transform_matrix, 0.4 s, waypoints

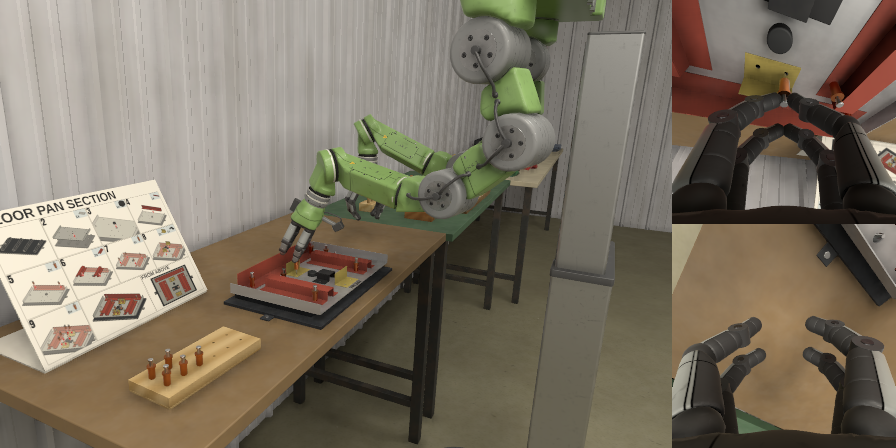R 494 -196 969, 0 0 -100, 73 69 0, 43, tips 19 -30 147, 18 30 147, -18 29 146, -18 -29 146. L 543 148 935, 41 10 -91, -26 96 -1, 4, tips 19 10 147, 18 -10 147, -18 -6 146, -18 6 147. Base. Camera -124 1178 1352, 45 -85 -27, -88 -47 2
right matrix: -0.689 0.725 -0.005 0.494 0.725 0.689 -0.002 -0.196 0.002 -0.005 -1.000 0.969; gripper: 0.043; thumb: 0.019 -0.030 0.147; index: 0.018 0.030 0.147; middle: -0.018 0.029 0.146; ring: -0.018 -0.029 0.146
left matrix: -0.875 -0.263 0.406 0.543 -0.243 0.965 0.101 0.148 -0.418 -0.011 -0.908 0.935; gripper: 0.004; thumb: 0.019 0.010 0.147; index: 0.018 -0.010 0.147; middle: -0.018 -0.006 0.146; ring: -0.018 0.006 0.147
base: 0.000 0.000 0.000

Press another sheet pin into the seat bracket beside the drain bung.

right matrix: -0.689 0.725 -0.005 0.493 0.725 0.689 -0.003 -0.196 0.001 -0.005 -1.000 0.969; thumb: 0.019 -0.029 0.147; ring: -0.018 -0.028 0.146
left matrix: -0.878 -0.254 0.406 0.546 -0.230 0.967 0.109 0.148 -0.420 0.002 -0.907 0.929; gripper: 0.000; thumb: 0.019 0.005 0.145; index: 0.018 -0.004 0.145; middle: -0.018 -0.001 0.144; ring: -0.018 0.002 0.145
